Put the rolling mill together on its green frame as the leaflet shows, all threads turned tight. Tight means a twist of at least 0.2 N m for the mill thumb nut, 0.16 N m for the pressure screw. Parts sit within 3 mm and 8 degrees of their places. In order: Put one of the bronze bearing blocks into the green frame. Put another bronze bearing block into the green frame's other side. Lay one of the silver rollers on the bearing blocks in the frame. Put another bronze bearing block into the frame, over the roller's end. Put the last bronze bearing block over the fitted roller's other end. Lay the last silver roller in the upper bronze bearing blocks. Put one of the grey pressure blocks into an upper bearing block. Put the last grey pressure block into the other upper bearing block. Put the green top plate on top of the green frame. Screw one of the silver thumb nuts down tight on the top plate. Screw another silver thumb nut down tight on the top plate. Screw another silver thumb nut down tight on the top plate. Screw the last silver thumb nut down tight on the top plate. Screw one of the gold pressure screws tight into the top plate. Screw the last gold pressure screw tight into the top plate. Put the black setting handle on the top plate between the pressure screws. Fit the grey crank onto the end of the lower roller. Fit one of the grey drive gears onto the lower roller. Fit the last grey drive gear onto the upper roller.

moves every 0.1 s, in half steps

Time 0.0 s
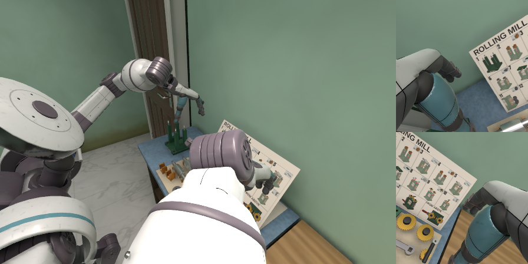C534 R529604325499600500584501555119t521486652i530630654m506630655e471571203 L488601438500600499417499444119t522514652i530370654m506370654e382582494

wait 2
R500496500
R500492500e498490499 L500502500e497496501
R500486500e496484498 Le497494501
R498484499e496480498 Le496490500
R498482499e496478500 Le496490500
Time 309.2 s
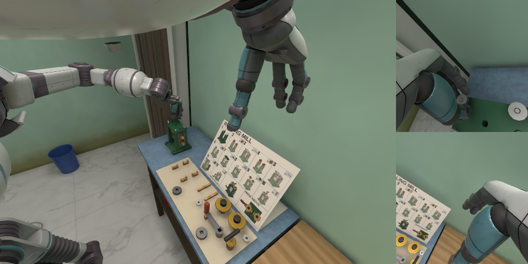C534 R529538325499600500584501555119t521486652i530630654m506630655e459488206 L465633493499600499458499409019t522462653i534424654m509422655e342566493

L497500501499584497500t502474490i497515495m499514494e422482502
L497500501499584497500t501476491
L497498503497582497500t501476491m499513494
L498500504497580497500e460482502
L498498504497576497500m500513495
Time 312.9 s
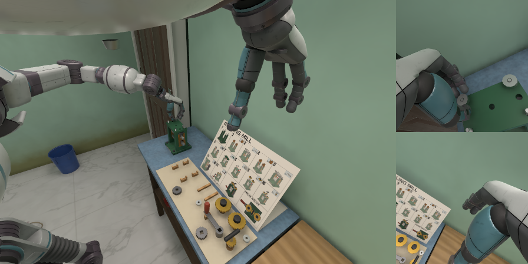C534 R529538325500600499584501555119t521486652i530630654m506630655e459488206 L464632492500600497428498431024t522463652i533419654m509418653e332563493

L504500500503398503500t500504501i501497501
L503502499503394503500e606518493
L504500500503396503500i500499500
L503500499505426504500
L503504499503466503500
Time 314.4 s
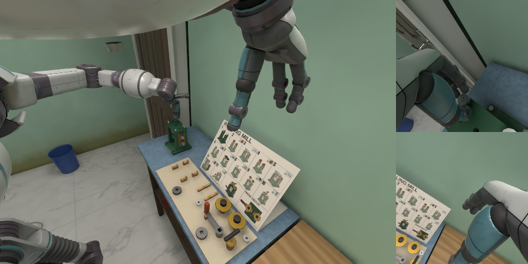C534 R529538325499600500584501555119t521486652i530630654m506630655e459488206 L464632492500600498505498400024t522464653i534421655m509420655e354568491

L500500500502518501500t500496500i500506500m500506500
L500500500503536499500t500496500i500500499m500506499e464486506
L498500499501548498500t500501500i500502499m500501500
L497500501499552497500t501490497i499507498m499504498
L497500501498552499500t501481494i498512497m499508496
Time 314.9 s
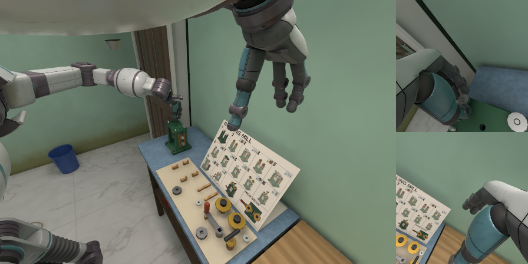C534 R529538325499600500584501555119t521486652i530630654m506630655e459488206 L464632493499600500476500403018t522462653i534423655m509423655e346566492

L500500500500552500500t502474491i498514495m499511494
L500500500500552500500i498515495m499511495
L497500501499554497500t502474491i497515495m499512495e448486503
L497498501497554497500
L497498501498552499500
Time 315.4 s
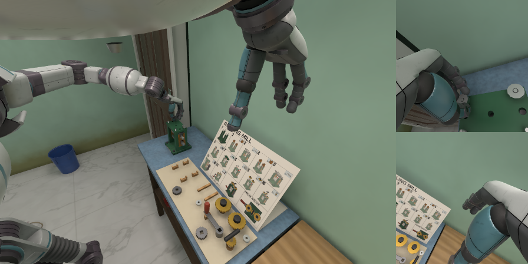C534 R529539325499600500584501555119t521486652i530630654m506630655e459488206 L464632493499600500435500424015t522460653i534424655m508425654e334563493

L499500502498552499500
L499500502498552499500
L499500502499552497500
L498500504498552499500e478486501
L499500502498552499500
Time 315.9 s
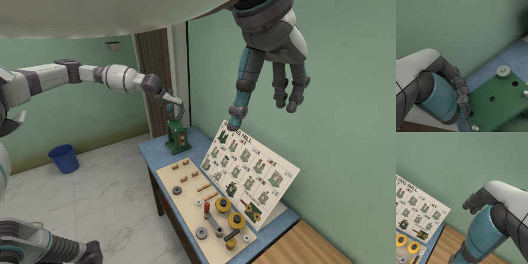C534 R529538325499600500584501555119t521486652i530630654m506630655e459488206 L464632493500600500408500460015t522460653i533424655m508425654e327561493

L499500502498552499500
L499500502498552499500
L499500502498552499500
L499500502498554499500t499475490i498516494m501510495
L502500501498554499500
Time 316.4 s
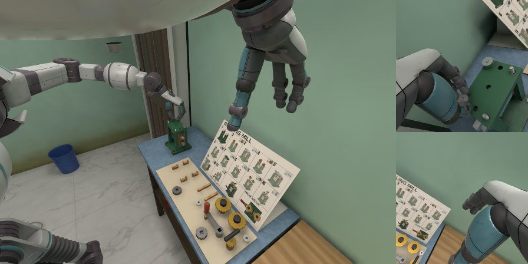C534 R529538325499600500584501555119t521486652i530630654m506630655e459488206 L464632493500600500400500504014t525459653i534424655m508426654e327561493

L502500501499554502500t497476491
L502500501499552502500
L503500499500554500500e535510500
L503500499498552499500t494475491m500509496
L501500498500540500500
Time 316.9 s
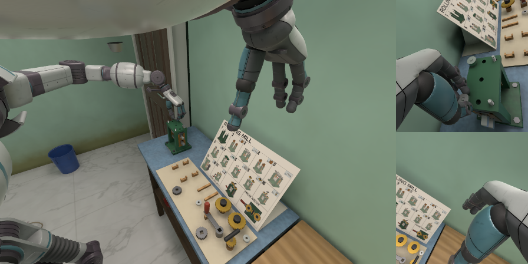C534 R529538325500600499584501555119t521486652i530630654m506630655e459488206 L465632494500600500412501547014t526459653i535423655m508427653e333564493

L501500498499528502500
L500500496499520502500i497517494m500506497
L499498497500492500500
hold
Lt494475490m500505498
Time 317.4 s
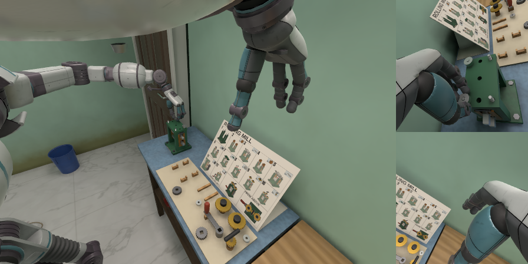C534 R529539325499600500584501555119t521486652i530630654m506630655e459488206 L465632494500600499415501552013t523459653i535423655m508428653e335565493

hold
L501500498
L501500498500506500500
L501500498500516500500
L501500498500518500500
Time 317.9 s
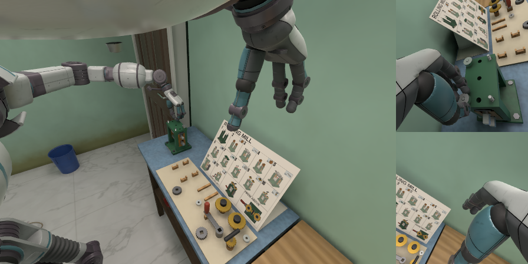C534 R529538325499600500584501555119t521486652i530630654m506630655e459488206 L465632494501600499417501555013t522459652i535423655m508428653e336565493

L501500498500512500500
hold
hold
Lt497482494i497514496m501504498
Lt499494498i499505498m500501499
Lt500501500i500500499m500499500
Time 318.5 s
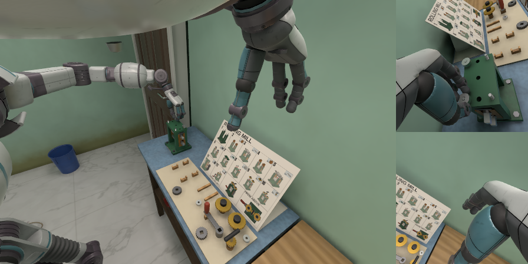C534 R529538325499600500584501555119t521486652i530630654m506630655e459488206 L465632494501600499419501559015t523460652i535422655m508428653e337565493

Li500499500
L499500497500502500500t499500500m500499500
Lt499500500i500499500m500498500
Lt499502500i500497500m500496500
Lt498506500i500494500m500490501
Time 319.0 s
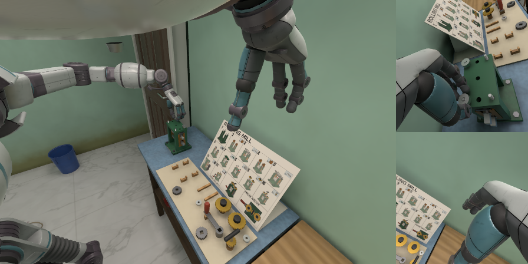C534 R529538325499600500584501555119t521486652i530630654m506630655e459488206 L465632494501600499420501560021t523463653i535419655m508424653e337566493

Lt498507500i499496500m501489501
Lm501492501
Lt500501500m501498500
hold
Lm500501500
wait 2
L502476496
